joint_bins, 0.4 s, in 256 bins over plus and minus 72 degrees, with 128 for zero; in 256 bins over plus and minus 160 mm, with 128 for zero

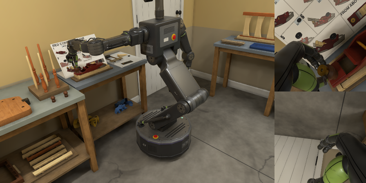R joints -10 26 -70 50 -68 -64 -11, 181 -361 435, 81 -59 4, 15 13 -98, 70, tips 15 5 124, 24 89 125, 6 90 126, -10 40 66, -22 39 60. L joints 102 90 -107 93 93 -49 -7, 448 518 875, -2 1 -100, -99 14 2, 18, tips 15 -31 124, 24 -66 126, 6 -62 125, -10 -41 56, -22 -42 51. Torso joints 343. Base. Camera -1034 1173 1443, 67 -57 -48, -68 -73 -7

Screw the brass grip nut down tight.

128 128 129 128 127 128 128 185 128 128 128 128 128 128 128 128 128 128 128 128 128 128 128 138 113 111 94 184 104 35 8 128 128 128 128 128 128 128 128 128 128 128 128 128 128 128 128 128 128 128
